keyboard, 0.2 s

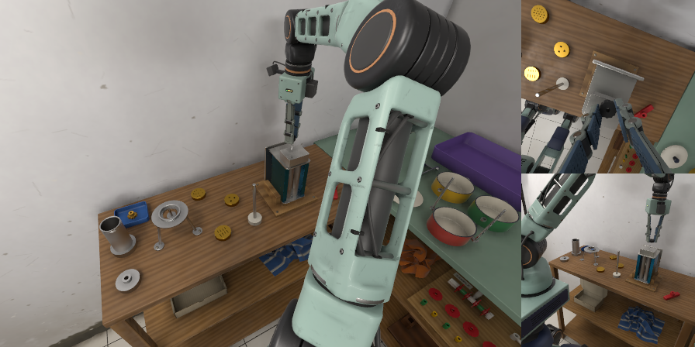R 92 409 636, 0 100 1, 46 -1 89, 25. Base. Camera 668, 0 66 75, 100 0 0

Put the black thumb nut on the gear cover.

> d3 f7 s5 q5 x4
